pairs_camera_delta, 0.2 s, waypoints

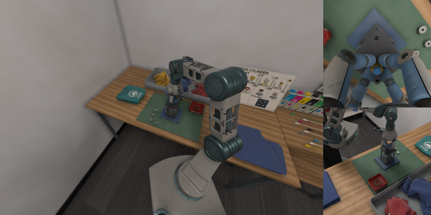R 83 -51 776, 0 65 76, -92 -30 25, 15, tips 0 -16 156, 16 0 156, 0 18 157, -18 0 158. Base. Camera 734, 0 -65 -76

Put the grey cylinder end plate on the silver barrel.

position x=+0 y=+2 z=+2 rotation rx=+0.1 ry=+0.0 rz=+0.0 grip=-15 thumb thumb_x=+0 thumb_y=+23 thumb_z=-14 index index_x=-31 index_y=+1 index_z=-21 middle middle_x=+0 middle_y=-37 middle_z=-27 ring ring_x=+36 ring_y=+1 ring_z=-25 | base forward=+0 left=+0 turn_left=+0.0
